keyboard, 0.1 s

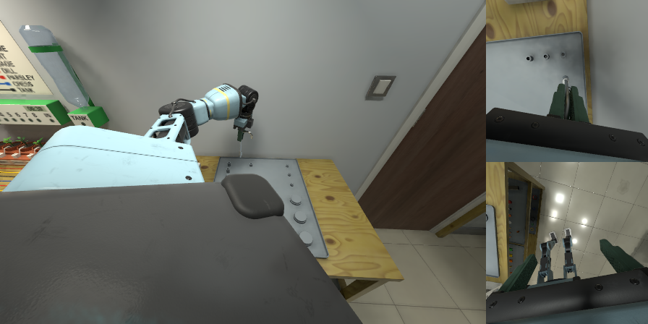R 293 261 -139, 0 100 0, 41 0 -91, 110. L -13 418 700, -15 99 7, 38 -1 93, 10. Base. Head 66 39. Camera 609, 0 63 77, 100 0 0

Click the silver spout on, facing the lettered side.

L> a15 r2 s1 e4 x10
